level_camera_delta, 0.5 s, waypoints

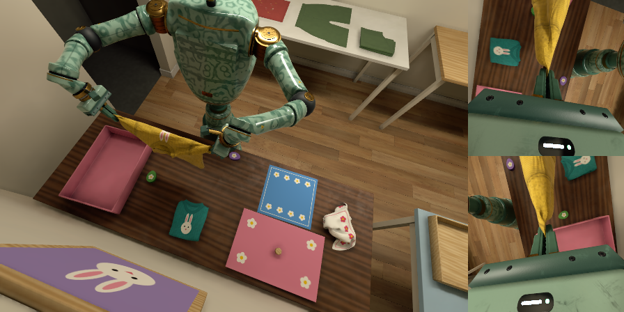R -448 692 486, 41 90 -14, -32 0 -95, 3. L -44 691 353, -41 90 15, 31 -1 95, 4. Base. Camera 1124, 4 90 42, 100 -5 0

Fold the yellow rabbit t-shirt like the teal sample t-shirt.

R504499500500500500502 L504500500500500501499 B504486501
